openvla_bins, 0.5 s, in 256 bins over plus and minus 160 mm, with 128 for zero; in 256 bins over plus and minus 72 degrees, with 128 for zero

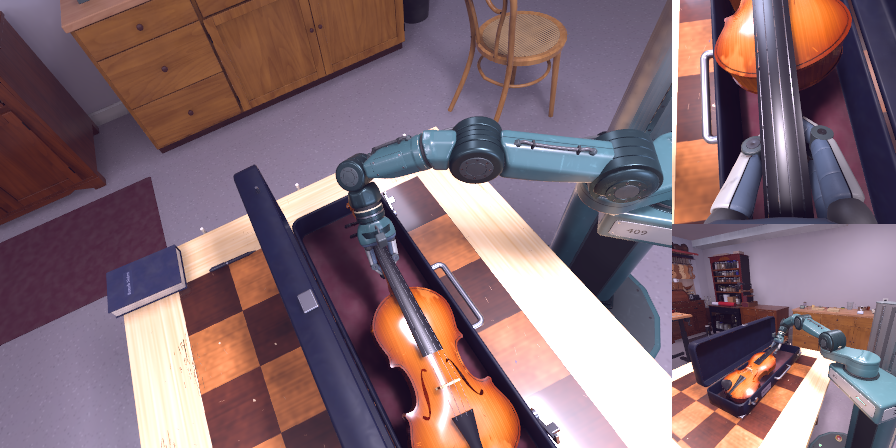R 113 105 895, 32 91 25, -94 34 -3, 0, tips 0 13 115, 10 -6 118, -10 -10 117. Camera 1694, -18 -56 -81

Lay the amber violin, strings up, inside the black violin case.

128 143 167 132 115 134 0 128 128 128 128 128 128 128 128 128
